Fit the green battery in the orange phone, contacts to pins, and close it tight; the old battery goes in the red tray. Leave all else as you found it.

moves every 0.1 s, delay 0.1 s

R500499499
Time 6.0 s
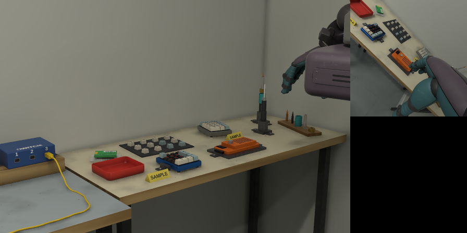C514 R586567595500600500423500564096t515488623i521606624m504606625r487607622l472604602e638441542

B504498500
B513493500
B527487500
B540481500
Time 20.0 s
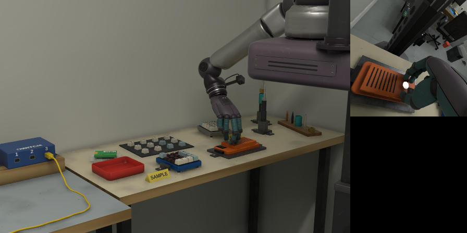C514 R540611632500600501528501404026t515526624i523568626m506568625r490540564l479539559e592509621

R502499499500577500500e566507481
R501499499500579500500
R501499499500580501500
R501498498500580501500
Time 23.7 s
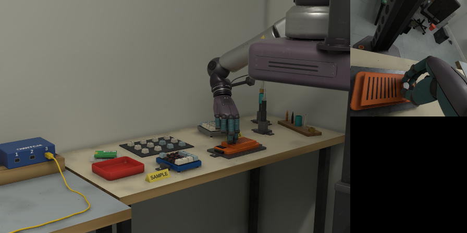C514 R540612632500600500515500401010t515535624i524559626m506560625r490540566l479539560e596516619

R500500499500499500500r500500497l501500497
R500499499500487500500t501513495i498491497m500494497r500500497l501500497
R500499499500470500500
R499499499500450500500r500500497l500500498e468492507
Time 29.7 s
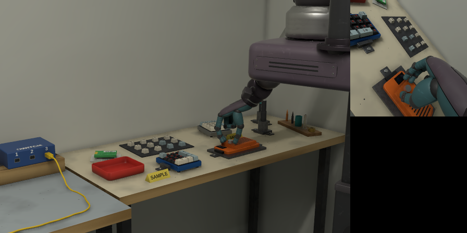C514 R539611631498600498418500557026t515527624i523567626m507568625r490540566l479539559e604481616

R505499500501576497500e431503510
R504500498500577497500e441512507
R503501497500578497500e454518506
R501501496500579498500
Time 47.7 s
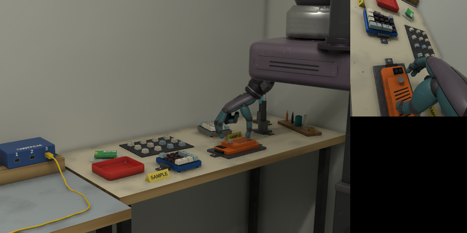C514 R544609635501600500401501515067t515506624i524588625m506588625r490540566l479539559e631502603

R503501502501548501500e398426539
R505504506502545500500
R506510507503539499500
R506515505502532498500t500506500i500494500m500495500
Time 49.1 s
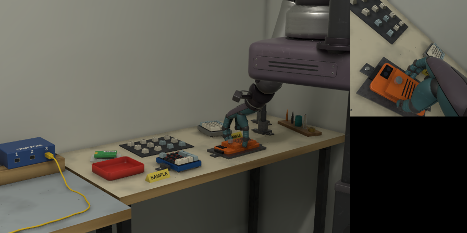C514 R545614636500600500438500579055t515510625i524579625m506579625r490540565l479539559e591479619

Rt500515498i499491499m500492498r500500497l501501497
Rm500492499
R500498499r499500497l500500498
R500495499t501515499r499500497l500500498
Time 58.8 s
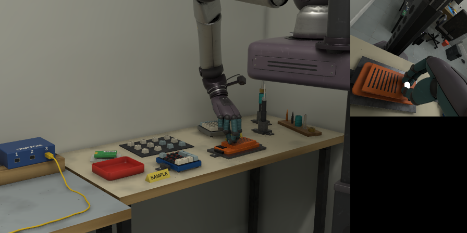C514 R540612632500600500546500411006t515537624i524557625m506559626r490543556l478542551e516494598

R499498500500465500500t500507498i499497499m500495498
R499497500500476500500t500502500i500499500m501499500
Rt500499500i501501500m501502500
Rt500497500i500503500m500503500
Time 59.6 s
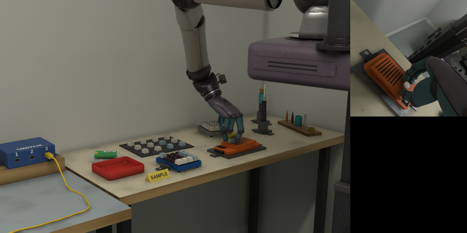C514 R540611632500600500580500440023t515529624i524566625m507567625r490541558l478541553e505498585

Rt500497500i500501500m500501500r500499505l500499503
R501498499501507500500t500486500i500512500m500513500r500500504l500500503
R501495499501517500500t500479500i500520500m500520500r500500502l500500502
R501492500500533500500r500500502l501499502
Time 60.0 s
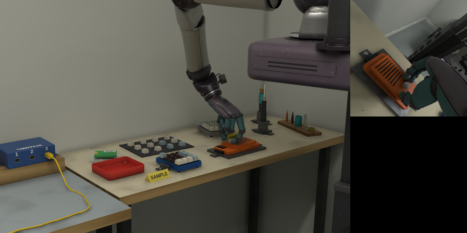C514 R540611632500600500578500437040t515520624i524575626m507575625r490541564l478540557e505497586

R502490500500546500500t500490500l501500501
R503491501500556500500l501500501
R503494502500561500500r500500501l500500501
R504496502500564501500
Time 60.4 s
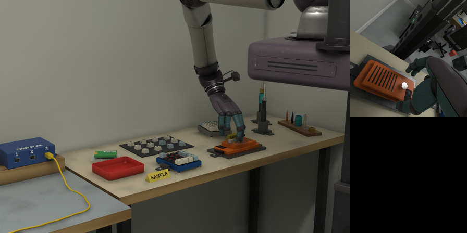C514 R540608632501600501539501408067t515506624i524588625m507588625r490541565l479539559e513496596

R504498503500564501500
R505499503500564501500
R505500503500564501500
R505500503500564501500
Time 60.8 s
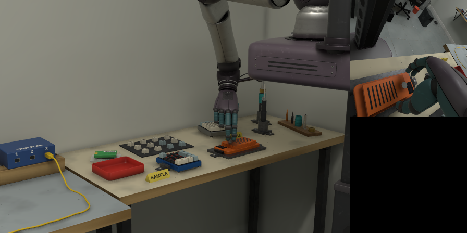C514 R541608633501600501478501402067t515506624i524588625m507588625r490541566l479539560e521494603

R505499503500564501500
R505499503500564501500
R506499503500564501500
R506500502500564501500
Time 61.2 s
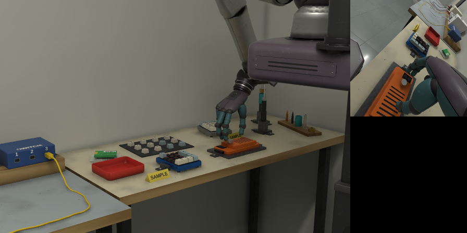C514 R542608635500600500415500447067t515506624i524588625m507588625r490541566l479539560e532487610

R505500502500564500500
R505500502500564500500
R505501502501564500500
R505503501501560500500
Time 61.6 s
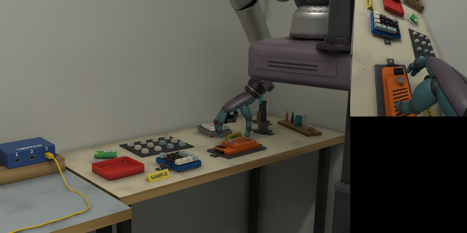C514 R543608635500600500400500507067t515506624i524588625m507588625r490541566l479539560e536481611

R505507501500554500500
R505512501500545500500
R503517500500536500500t500503500i500497500m500498500
R502516499501524499500t500506500i500495500m500495500
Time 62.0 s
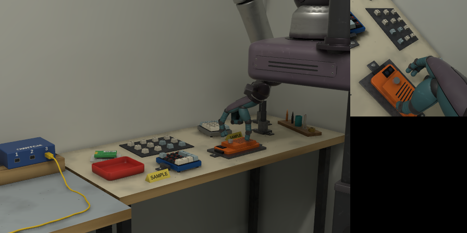C514 R545611636500600500426500567067t515506624i524588625m507588625r490541566l479539560e537478611

R501511499501514499500i500495500
Rt500505500i500495500m500495500
Rt500500501i500495500m500495500
R500500500500500500500t500499500i500495500m500495500
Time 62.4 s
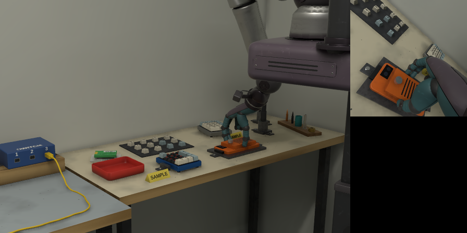C514 R545614636500600500438500579058t515510624i524582625m507583625r490541566l479539560e535481610

Ri500495500m500495500
Rt500504500i499499500m499500500
Rt501511500i499498500m500499500r500500498l500500498
Rt501517499i499496500m500497500r500500497l501500497
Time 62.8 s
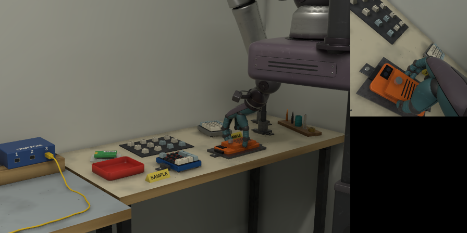C514 R545615636500600500438500579056t515508624i524578625m506579625r490541566l479539560e535481610

Ri500494499m500495499
Rt501516498i500492499m500492498r500500497l501501497
Ri500491499r500500497
R500498500i499492499l500500498
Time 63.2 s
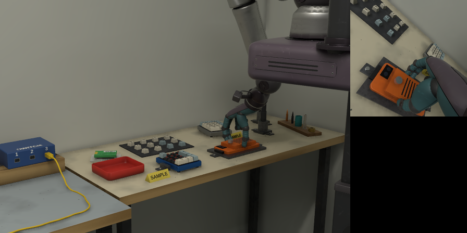C514 R545615636500600500438500579053t515511624i524579625m507579625r490541562l479540555e535481610

R500496499r500500497l500500498
R501494499
R501494499r500501497l500501498
hold
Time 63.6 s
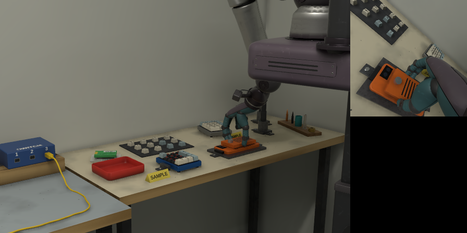C514 R545614636500600500438500579053t515511624i524579625m507579625r490541559l479540553e535480610

hold
Rr499501498l500501499
hold
hold
R500492500e498494497
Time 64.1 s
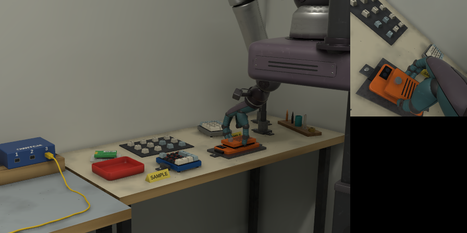C514 R545613636500600500438500579053t515511624i524579625m507579625r490542556l478541552e535479610

R498486501e498487495
R490484508e496485493
R480488517e495487493
R466494529e493492493
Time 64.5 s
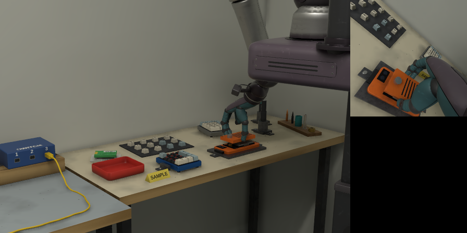C514 R543609638500600500438500579053t515511624i524579625m507579625r490542556l478541551e534475608

R456499537e491499494
R451504542
R453509541
R464517531t500515498r500501499l500500499
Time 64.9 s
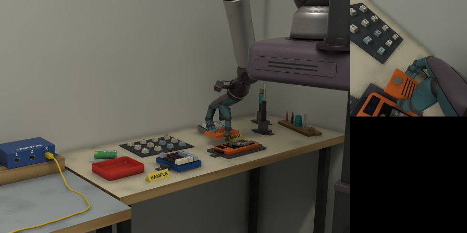C514 R530610649500600500438501578053t515511624i524579625m507579625r490542556l478541551e532475607

R477524520
R489524509
R496521503t500512499i500494499m500495499
R499513501t500504500i500498500m500498500
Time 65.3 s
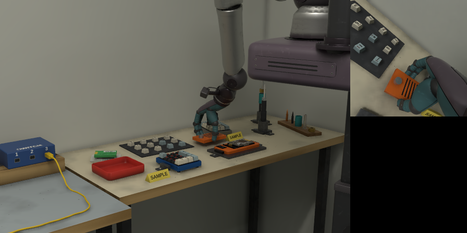C514 R522617656501600500438501579053t514511624i524579625m507579625r490543556l478541551e531483608

R500507500t500499500i500501500m500501500
Rt500497500i500503500m500503500
Rt500495500i500505500m500505500
Rt501494500i500508500m500507500r500497503l501498502
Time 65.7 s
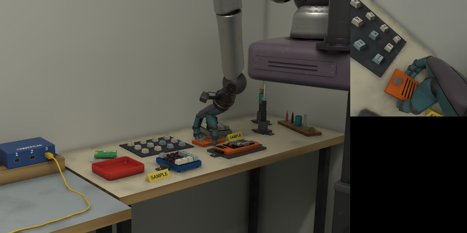C514 R522619656500600500438500579058t514508624i524581625m507581625r490543556l478541551e531485609

Rt501498500i500506500r500498506l501498505
Rr500499505l500499504
Rr500502505l500499506
R500497499r500500505
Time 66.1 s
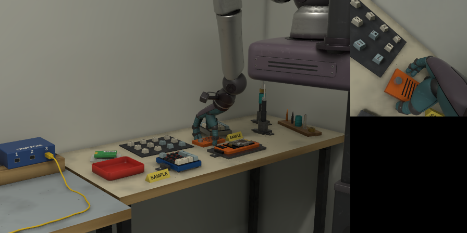C514 R522619656500600500438500579068t515505624i524588625m507587625r490541561l478539556e531485609

R500492499l501500504
R500484499
R501477499
R501475499
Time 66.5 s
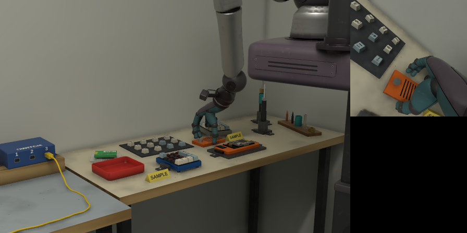C514 R522617656500600500438500579067t515505624i524588625m507588625r490541565l479539560e531483608

R501477499r500500501
R501483499
hold
hold
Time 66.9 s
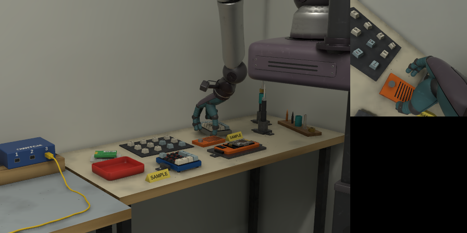C514 R522610656500600500438500579067t515505624i524588625m507588625r490541566l479539560e532476607

R501498499
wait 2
R500499499i500501500m500499500
Rt500496501i498506501m499489498
Rt500490500i495512500m498467481
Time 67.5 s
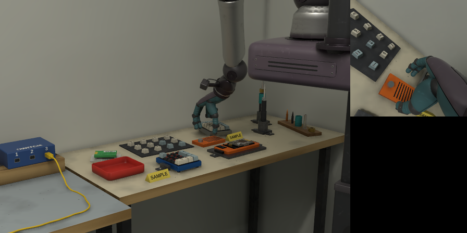C514 R522609656500600500438500579068t515505624i524588625m507587625r490541566l479539560e533475607

Rt500485499i494514499m499461463
Rt500487498i493511497m501471460
Rm501488473
Ri498501499
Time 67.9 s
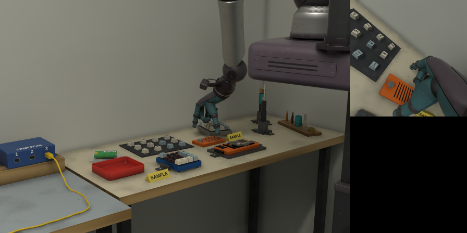C514 R522609656500600500438500579070t515489623i516603625m506544582r490541566l479539560e532475607

Rm500499494
Rm500500495
hold
R505498497t500515501i500489500
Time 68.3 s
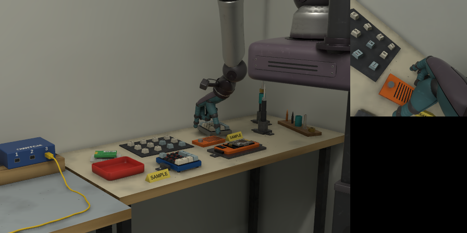C514 R522609656500600500438500579069t515488623i515601625m506543575r490541566l479539560e532475607

R511497493t500517499
R519495489t500515496i500490499
R525495485t500511489i500490487e503496500
R529495483t501512490i500488490e504497501
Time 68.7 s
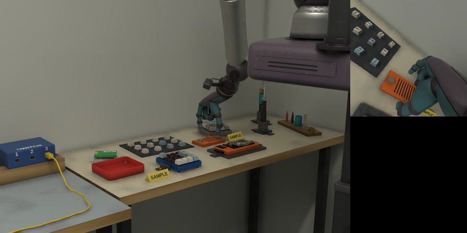C514 R525608654501600500438500579045t515506621i515589625m506543574r490541566l479539560e533474607

R531497482t501515499i501485497m500500498r500500498l500500498e505498502
R531498482t500501498i500498493m501500500r500499500l500499500e507499504
R531499482t498498495e508501505
R531500482t500495494m500500501r500500501l500500501e509502506
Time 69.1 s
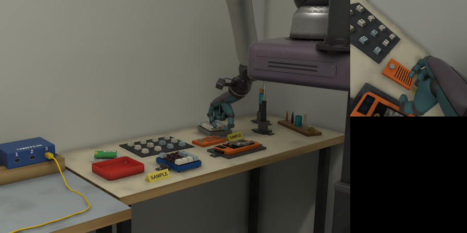C514 R535608649500600500438500579028t516517615i516575614m506543574r490540566l478539559e534473608

R530501481i500503498e509503506
R530503482t501500497e510506507
R529506483e510510508
R525511485e508515508
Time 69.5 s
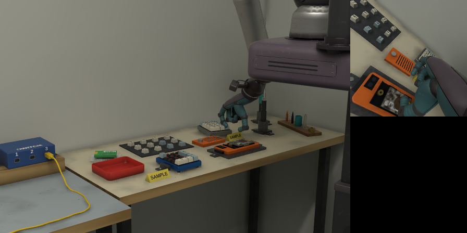C514 R544608643500600500438500579032t516514609i516579609m506543574r490540566l478539560e537474609

R518516489
R511520493
R505521497
R502520498
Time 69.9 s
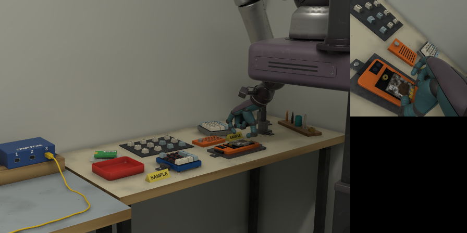C514 R550613640500600500438500579032t516514608i516580609m506543574r490540566l478539560e539479612

R501518499
R500513499
R500508499
hold
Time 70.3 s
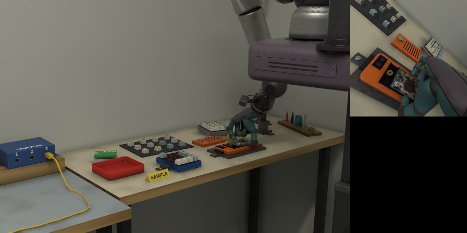C514 R550619640500600500438500579032t516514608i516579609m506543574r490540566l478539560e540485613

hold
Rt501505499i501495499
hold
hold
Rt499498500i500495500
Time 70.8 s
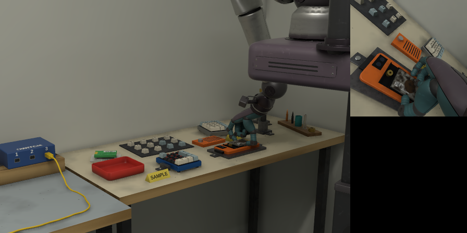C514 R550619640500600500438500579027t516517607i516575608m506543574r490540566l478539560e540486613

Ri500495500
Rt500505499i500497499
Rt502515496i502490496m500500497r500500497l501500498
Rt502524493i503483492
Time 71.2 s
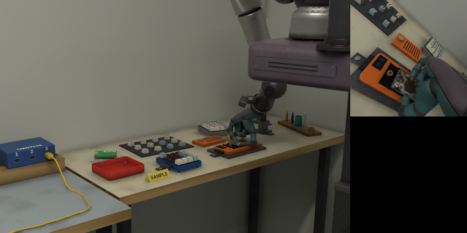C514 R550619640500600500438500579026t516516607i517572608m506543574r490540566l478539560e539486613

Rt503524492i504480490m500500497r500500497l501501497
Rt502524492i504478490m500500497r500500497
Rt502524491m500500497r500500497l501500497
Rm500500497r500500497l500500498
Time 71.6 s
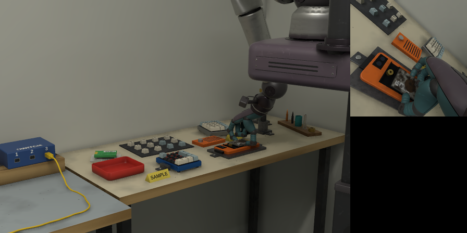C514 R550619640501600500438500579024t517520607i517573607m506543570r490540563l479540557e540486613

Rm500500497r500500497l500500498
Rm500500497l500500498
Rm500500497r500501497l500501498
R499498499
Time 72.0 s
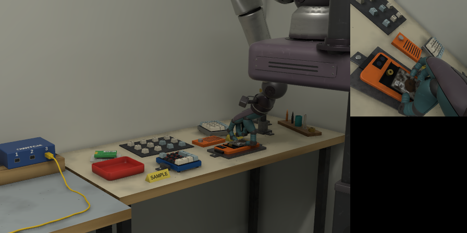C514 R550619640501600500438500579024t517520607i517573608m506543567r490540559l479540554e540486613

R499495499m500501498l500501498
R499493499
R499490500m500501498r500501499l500501499
R500485500
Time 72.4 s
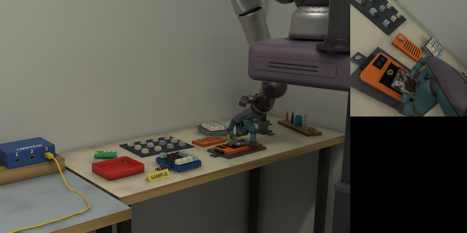C514 R550618640501600500438500579024t516520608i517574608m506544564r490541557l478541552e540484613

R500482499
R501479499i503477488r499501499
R501477499
R501482499
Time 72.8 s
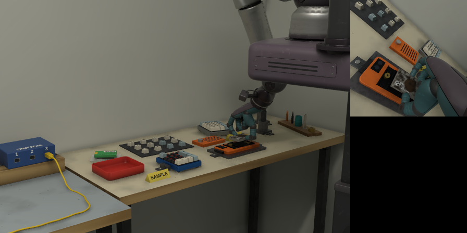C514 R550614640500600500438500579024t517520608i516574608m506545563r490542556l478542551e540480612

hold
hold
hold
hold
